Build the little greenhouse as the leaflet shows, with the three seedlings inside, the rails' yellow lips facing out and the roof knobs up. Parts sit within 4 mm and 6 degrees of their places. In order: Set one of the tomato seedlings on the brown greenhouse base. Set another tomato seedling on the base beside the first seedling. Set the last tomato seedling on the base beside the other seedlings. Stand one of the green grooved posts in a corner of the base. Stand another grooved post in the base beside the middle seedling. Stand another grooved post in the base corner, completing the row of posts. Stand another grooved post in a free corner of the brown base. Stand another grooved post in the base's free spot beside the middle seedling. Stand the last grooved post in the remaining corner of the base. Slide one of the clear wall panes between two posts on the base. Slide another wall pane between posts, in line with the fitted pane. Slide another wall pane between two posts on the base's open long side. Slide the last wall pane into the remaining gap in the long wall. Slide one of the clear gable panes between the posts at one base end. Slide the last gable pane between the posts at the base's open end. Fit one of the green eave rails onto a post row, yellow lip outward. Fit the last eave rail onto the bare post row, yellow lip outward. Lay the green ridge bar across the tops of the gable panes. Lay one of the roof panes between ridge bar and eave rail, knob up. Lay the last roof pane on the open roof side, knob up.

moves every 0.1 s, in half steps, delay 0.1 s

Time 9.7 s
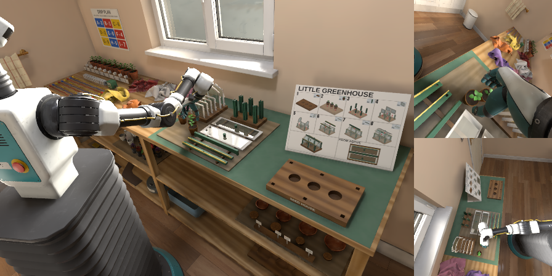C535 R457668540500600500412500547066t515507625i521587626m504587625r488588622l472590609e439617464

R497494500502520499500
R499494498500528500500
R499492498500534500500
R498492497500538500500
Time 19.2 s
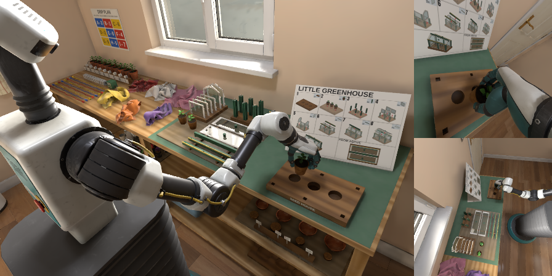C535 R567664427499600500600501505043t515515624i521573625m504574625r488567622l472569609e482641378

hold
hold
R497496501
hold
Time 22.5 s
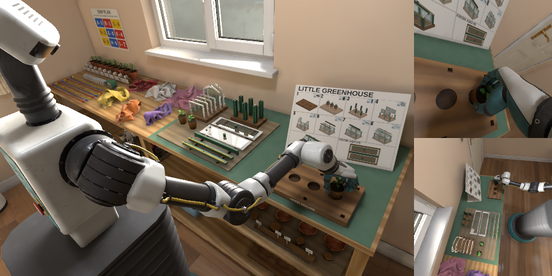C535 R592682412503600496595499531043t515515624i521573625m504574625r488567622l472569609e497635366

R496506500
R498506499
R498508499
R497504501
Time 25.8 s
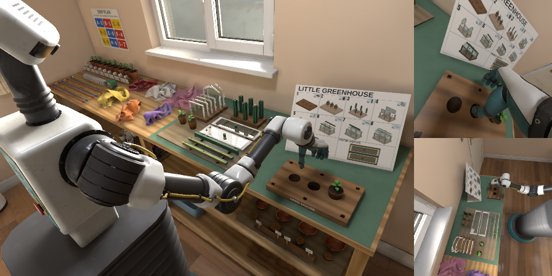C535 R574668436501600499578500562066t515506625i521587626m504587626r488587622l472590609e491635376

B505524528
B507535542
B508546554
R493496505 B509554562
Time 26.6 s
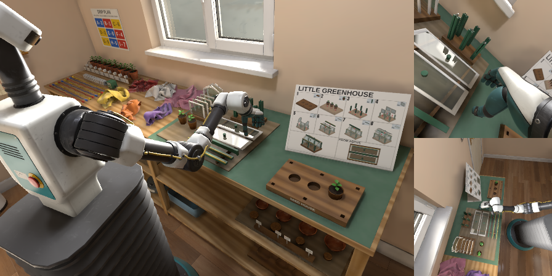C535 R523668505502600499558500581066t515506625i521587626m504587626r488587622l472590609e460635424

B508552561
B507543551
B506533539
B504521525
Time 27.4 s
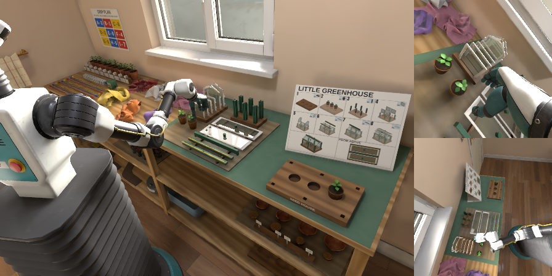C535 R467668549502600499538500593066t515506625i521587626m504587626r488587622l472590609e425635455

hold
hold
hold
hold
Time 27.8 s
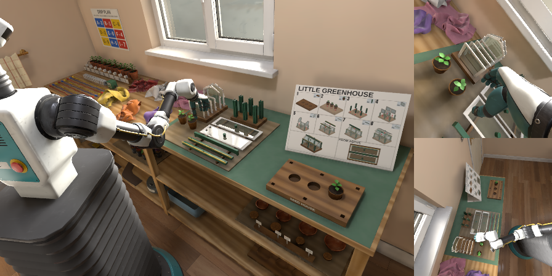C535 R467668549502600500538500593066t515506625i521587626m504587626r488587622l472590609e425635455

hold
R472496512501490502500
R444496526501482502500
R435496531500478503500
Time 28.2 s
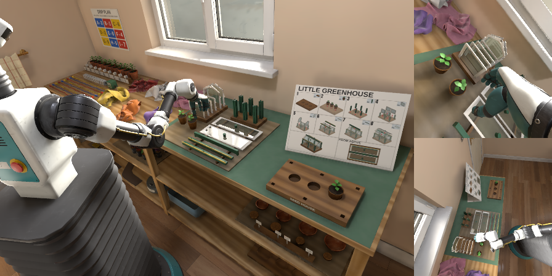C535 R464668551501600500533500594066t515506625i521587626m504587626r488587622l472590609e423634457

R444496526500480503500
R467494513501488502500
R487496503
hold
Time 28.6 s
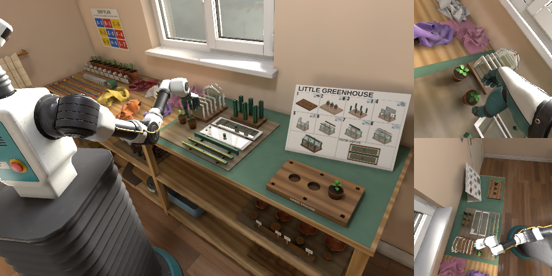C535 R455668556500600500522500597066t515506625i521587626m504587626r488587622l472590609e420633459

hold
R499516498
R497538500
R498554497
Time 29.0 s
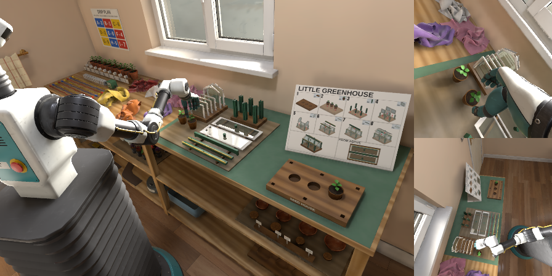C535 R455670556500600500522500597066t515506625i521587626m504587626r488587622l472590609e420633459

R498554497
R498548497
R499534498
R499514498
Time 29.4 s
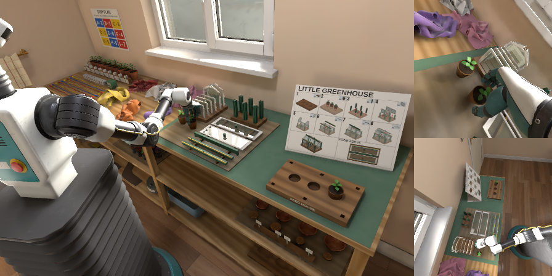C535 R455682556499600500522500597066t515506625i521587626m504587626r488587622l472590609e419634459

hold
hold
hold
Rt500505500i500495500m500495500r500495500l501496500
hold
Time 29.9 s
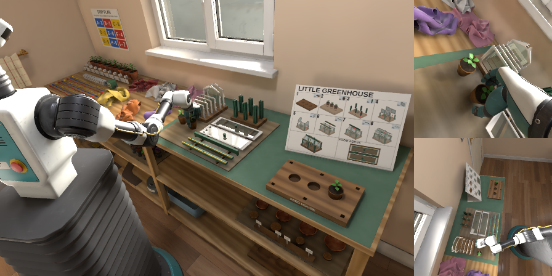C535 R455684556500600500522500597066t515506625i521587626m504587626r488587622l472589609e419634458

Rm500495500r500495500l500496500
Rt500504500i500495500m500495500r500495500l500496500
Rt500504500i500495500m500494500r500495500l500496500
Rt500504500i500495500m500494500r500495500l500496500
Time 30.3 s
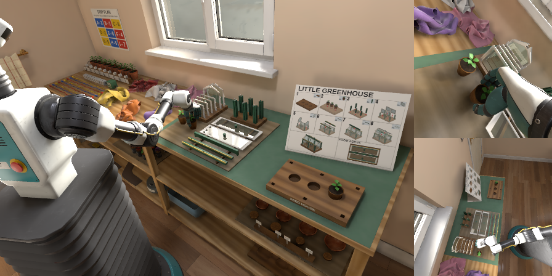C535 R455684556500600500522500597052t515513625i521579626m504579626r488579622l473582609e419634458

Rt500504500i500495500m500494500r500495500l500496500
Rt500504500i500495500m500494500r500495500l500496500
Rt500499500i500494500m500499500r500495500l500496500
Ri500494500m500500499r500494500l500496500
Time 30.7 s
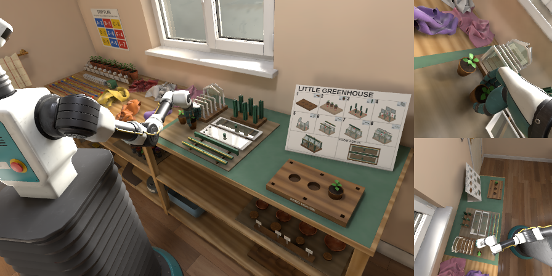C535 R455684556500600500522500597045t515514625i521574626m504574626r488573622l473577609e419634458

Rt500505499i500499499m500498499r500495500l500493500
Rt501511499i500498499m500496499
Rt501512498
Rt500510499i499496499r500499500
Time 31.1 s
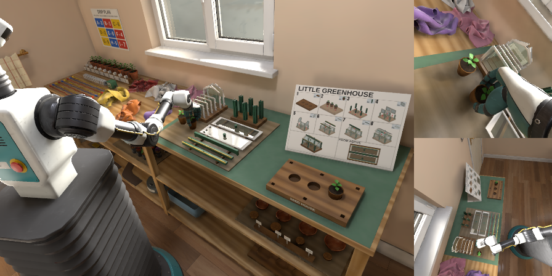C535 R455684556500600500522500597044t515516624i521574625m503574625r488568622l473570609e419634458

Ri499495499m501495499l500499500
Rt500508499
hold
R497490500
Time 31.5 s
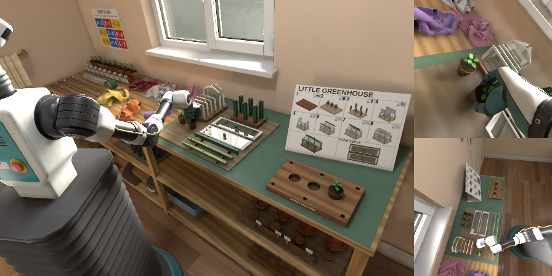C535 R455684556500600500522500597044t515516624i521574625m504574626r488568622l473569609e419634458

R497476500
R508464494499498498500
R525458483499494498500
R541456475500488500500
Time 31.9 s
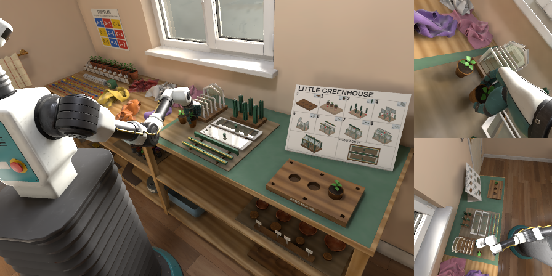C535 R457678554500600500521500598044t515516624i521574625m504574626r488568622l473569609e421634458

R553460468500486500500
R555466466500486500500
R546474471500488500500
R529482482500490500500
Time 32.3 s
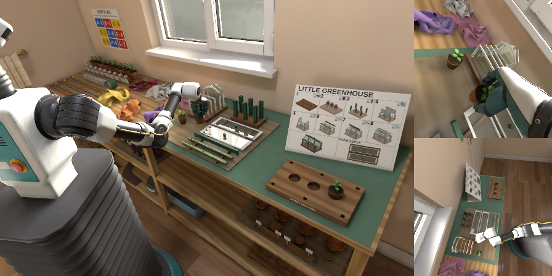C535 R469671548500600500511500599044t515516624i521574625m504574626r488568622l473569609e431634454

R511488491
hold
hold
hold
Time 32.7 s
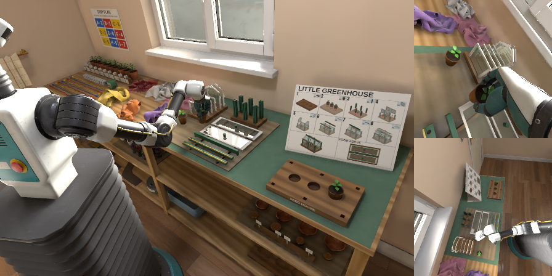C535 R470670547500600500508500600044t515516624i521574625m504574626r488568622l473569609e433633453

B500498497
B498492489
B496484477
B494476464
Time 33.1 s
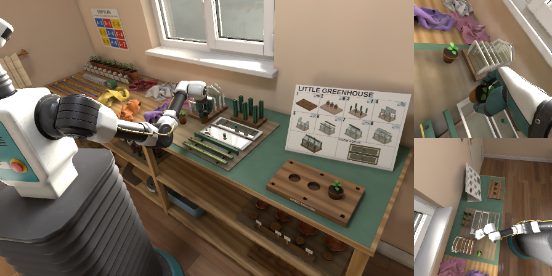C535 R475670544501600500511500599044t515516624i521574625m504574626r488568622l473569609e435633452

B492469454
B490463446
B488459439
B487456434
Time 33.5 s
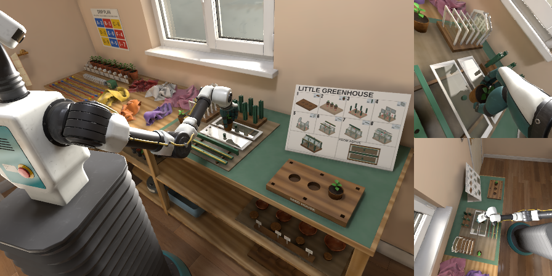C535 R508671518500600500525500597044t515516624i521574625m504574626r488568622l473569609e452633435

B487455433
B488456435
B489459439
R493496503 B490462443
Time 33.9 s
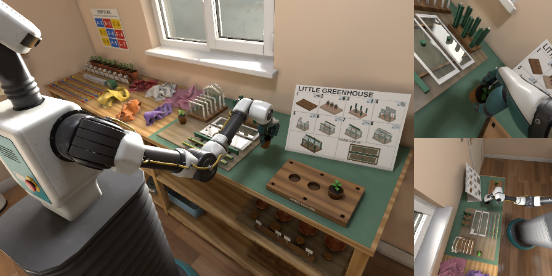C535 R549671470500600500546500589044t515516624i521574625m504574626r488568622l473569609e478633398

B491468452
B493474461
B495482473
Rt499509499i501496500m500495498 B498491486
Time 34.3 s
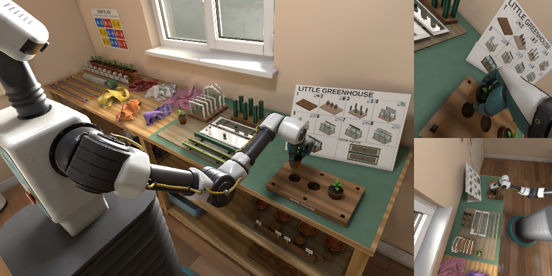C535 R566671441500600500557500582044t515516624i521574625m504574626r488568622l473569609e487633378

hold
hold
hold
hold
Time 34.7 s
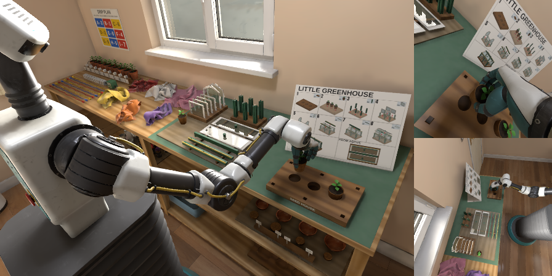C535 R567671440500600500557500582043t515516624i522573625m504574625r488568622l473569609e487633377

hold
hold
Rt501509499
hold
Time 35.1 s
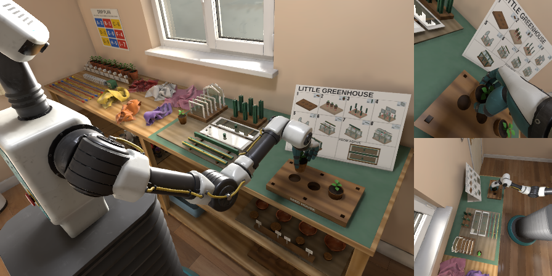C535 R567671439500600500557500582043t515516624i522573625m504574625r488568622l473569609e488633377

hold
hold
R508502480500496500500
R520510461500490500500
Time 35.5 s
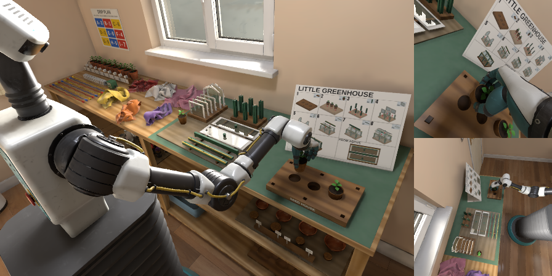C535 R568671438500600500556500583043t515516624i522573625m504574625r488568622l473569609e488633376

R530518445502486501500
R533518442502486501500
R529516447502488501500
R520510461500490500500
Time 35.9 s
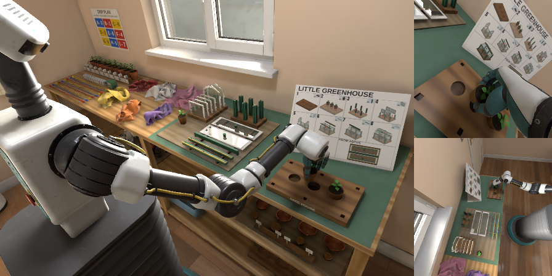C535 R574675428500600500549500587043t515516624i522573625m504574625r488568622l473569609e493631370

R511504478
hold
hold
hold
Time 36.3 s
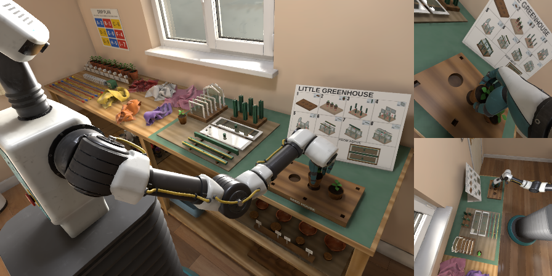C535 R577677424500600500546500589043t515516624i522573625m504574625r488568622l473569609e495629367

R496496499
R496500499502500501500
R498500499
R498500499
R498500499
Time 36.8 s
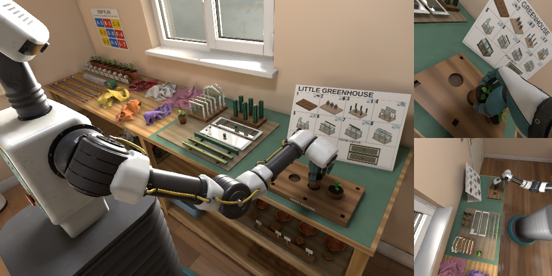C535 R577677424499600501546499589043t515516624i522573625m504574625r488568622l473569609e496629367

R496504500t502509499i499496499m500495499
R496506500
R496508500
R496508499
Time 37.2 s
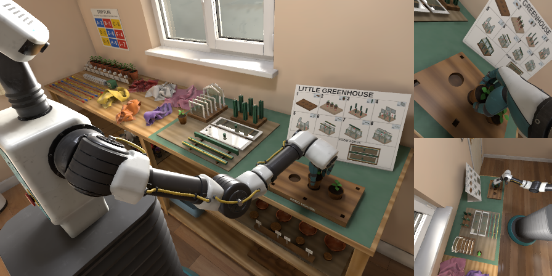C535 R577679424499600501546499589043t517515624i521573625m504574625r488568622l473569609e495629367

R498506499
R498506499t499509499
R496504500
R496506500
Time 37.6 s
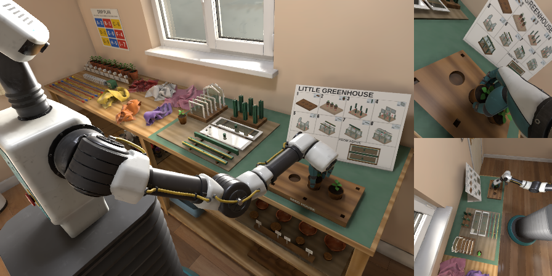C535 R577682424499600501546499589043t516515624i521573625m504573625r488568622l473569609e495629368

R496508500
R498506499
R496506499
R496504499
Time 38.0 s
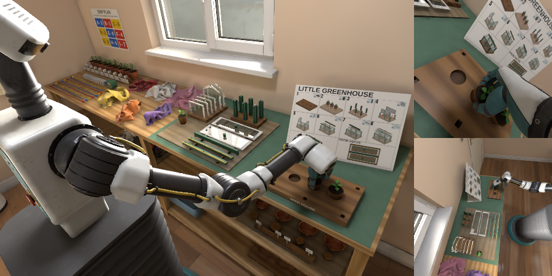C535 R577684424499600501546499589043t516515624i521573625m504574625r488568622l473569609e495629368

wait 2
Rt499507500i500497500m500496500
Rt500502500i500499500m500499500
Rt500499500i500501500m500501500r500501500l500501500
Rt500497500i500503500m500503500r500504500l500504500
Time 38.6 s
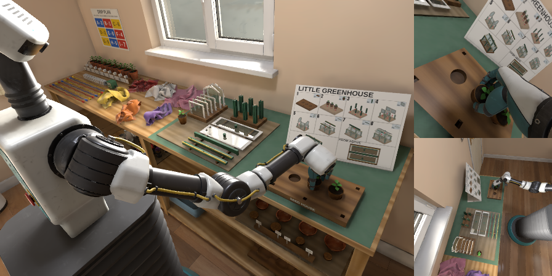C535 R577684424499600501546499589044t516515625i521574625m503574625r488568622l473569609e495629369

Rt500495500i500505500m500505500r500506500l500506500
Rt500492500i500510500m500511500r500516500l501514500
Rt499495500m500509500r500515500l501512500
Rt499498500
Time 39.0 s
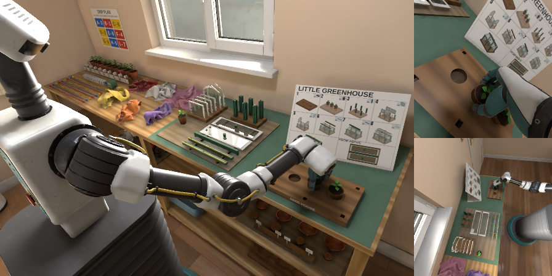C535 R577685424499600501546499589059t516509625i521582625m503582625r488579622l473581610e495629369

Rl500504500
Rl499503500
R497492501
R497468501
R496440500t500498500i500502500m501502500r500502500l500502499
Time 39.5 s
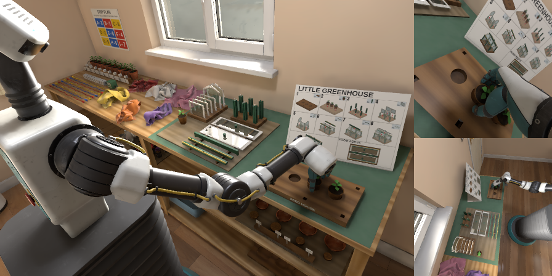C535 R577684424499600501546499589063t515508624i521585625m503586625r488586622l472587610e495629368

R491420507499498502500
R484414519499494502500t500499500
R471426542498488499500l500501500
R457450560498484499500
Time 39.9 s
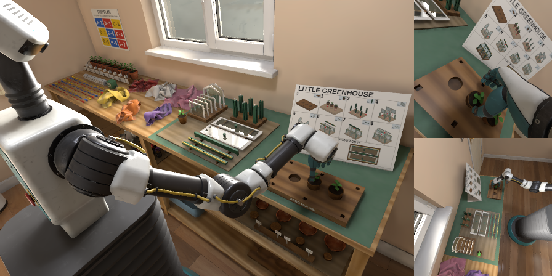C535 R575668427499600501543500590066t515506625i521587625m504587625r488588622l472589609e496628369

R456466562500486500500
R468472550500488500500
R481484527
hold
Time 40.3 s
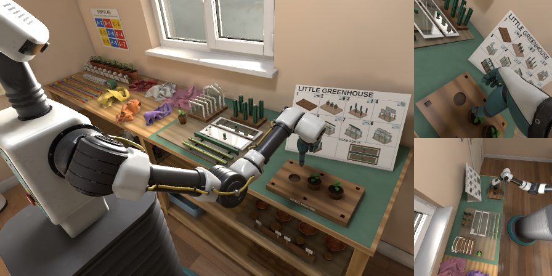C535 R568662438499600500535500594066t515506624i521587625m504587625r488588622l472590609e494627375

hold
hold
hold
hold
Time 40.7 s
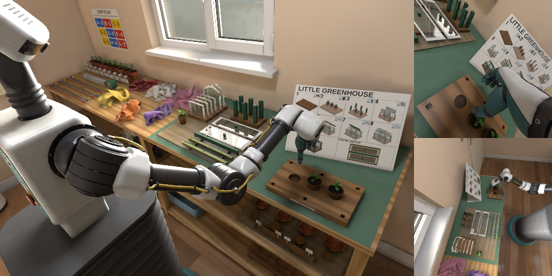C535 R567662439499600500534500594066t515506624i521587625m504587625r488588622l472590609e494627376

B502506506
B504516516
B506527528
B509538538
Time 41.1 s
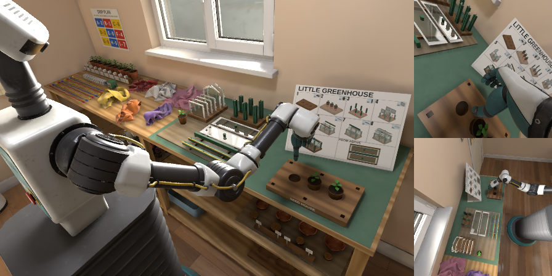C535 R561662451498600501530500595066t515506624i521587625m504587625r488588622l472590609e489627386

B511548547
R495496502 B512555555
B512560560
B513563563
